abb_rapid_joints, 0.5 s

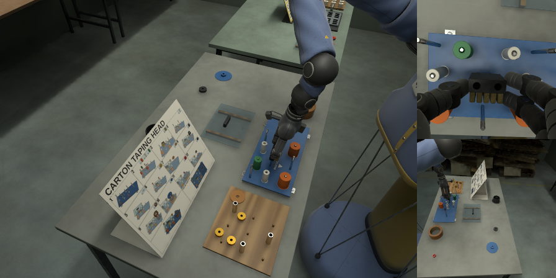R joints 116 11 -114 127 -67 5 -50, 565 28 108, 13 -8 -99, -32 -95 4, 44, tips 0 -34 176, 15 34 178, -15 31 178. Torso joints 646. Base. Camera 760 756 903, 5 -69 -73, -100 -8 0
MoveAbsJ [116.4,11.5,-114.4,126.7,-67.4,4.7,-50.1], vmax, fine, tool0;
g_MoveTo 43.6;
Set_thumb [0.0,-33.6,176.2];
Set_index [15.2,33.7,177.7];
Set_middle [-15.2,31.3,177.9];
Set_torso [646.3];
Set_base [0.0,0.0,0.0];

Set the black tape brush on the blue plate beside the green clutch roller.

MoveAbsJ [113.6,10.3,-116.8,126.0,-66.2,1.0,-50.0], vmax, fine, tool0;
g_MoveTo 28.8;
Set_thumb [0.0,-20.1,172.5];
Set_index [15.2,22.1,175.0];
Set_middle [-15.2,19.9,175.3];
Set_base [0.0,-0.1,0.0];
